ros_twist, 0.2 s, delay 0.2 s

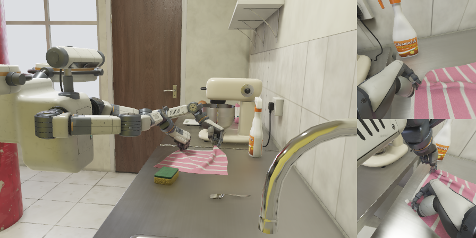R 463 279 922, -4 45 -89, 100 6 -1, 0, tips 17 41 122, 17 53 123, 7 45 63, -10 43 57, -22 42 51. L 626 252 945, 5 -48 -88, -99 -13 2, 0, tips 7 -45 121, 18 -50 123, 7 -45 63, -10 -43 56, -22 -42 51. Camera 610 -1075 1333, -12 97 -19, 99 13 2

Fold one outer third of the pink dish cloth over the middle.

right_twist: {linear: {x: 0.000, y: -0.003, z: 0.034}, angular: {x: 0.00, y: 0.00, z: 0.00}}
right_gripper: {position: 0.000}
right_thumb: {thumb_x: -0.002, thumb_y: -0.011, thumb_z: 0.005}
right_index: {index_x: -0.002, index_y: 0.008, index_z: 0.008}
right_middle: {middle_x: 0.000, middle_y: 0.005, middle_z: 0.001}
right_ring: {ring_x: 0.000, ring_y: 0.000, ring_z: 0.000}
right_little: {little_x: 0.000, little_y: 0.000, little_z: 0.000}
left_twist: {linear: {x: 0.000, y: 0.000, z: 0.000}, angular: {x: 0.00, y: 0.00, z: 0.00}}
left_gripper: {position: 0.000}
left_thumb: {thumb_x: 0.000, thumb_y: 0.000, thumb_z: 0.000}
left_index: {index_x: 0.000, index_y: 0.000, index_z: 0.000}
left_middle: {middle_x: 0.000, middle_y: 0.000, middle_z: 0.000}
left_ring: {ring_x: 0.000, ring_y: 0.000, ring_z: 0.000}
left_little: {little_x: 0.000, little_y: 0.000, little_z: 0.000}
